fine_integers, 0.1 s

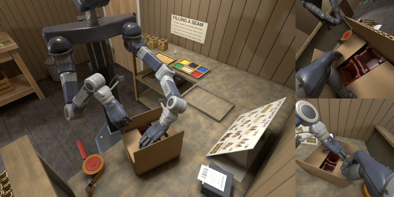R 536 -19 249, -4 39 -92, 100 -2 -5, 0, tips 14 44 122, 22 51 125, 4 50 125, -12 51 122, -27 94 107. L 635 65 141, 9 -1 -100, 2 100 0, 96, tips 15 25 116, 21 -119 116, 4 -119 117, -13 -120 114, -28 -116 93. Base. Camera 1048 -147 862, -67 31 -67, 44 90 -3
53576,-1865,24947,-20151,-19486,-3560,0,1383,4386,12218,2151,5124,12547,350,4955,12498,-1215,5103,12178,-2748,9416,10737,63453,6509,14077,334,30515,-91,9600,1535,2517,11555,2085,-11857,11633,442,-11917,11687,-1252,-12010,11361,-2804,-11596,9338,0,0,0

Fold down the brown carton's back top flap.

50322,-13,26247,-20610,-20246,-3299,16,1476,4284,12227,2192,4944,12479,375,5068,12513,-1221,5182,12186,-2732,9399,10757,63480,6709,13662,293,30553,-48,9600,1605,2566,11551,2165,-11868,11598,408,-11987,11706,-1257,-12034,11353,-2804,-11592,9347,3,10,-6
